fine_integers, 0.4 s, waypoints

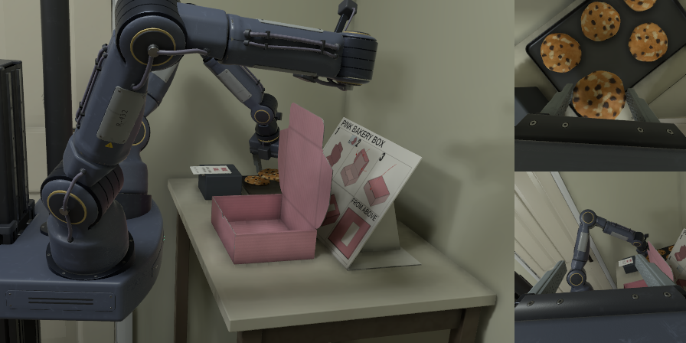R 414 -55 483, -34 94 -7, 90 30 -32, 110. L 465 512 77, 21 35 -91, 86 -50 0, 84. Base. Camera 278 -1165 587, 8 95 -29, 100 -6 6
41409,-5470,48347,-11854,-12045,-6762,11000,46547,51204,7747,-25004,-14373,-5347,8387,0,0,0

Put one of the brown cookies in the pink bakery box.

41456,-5487,48319,-11858,-12043,-6774,11000,38734,38975,10401,-28144,-9193,-5752,8164,1,11,0
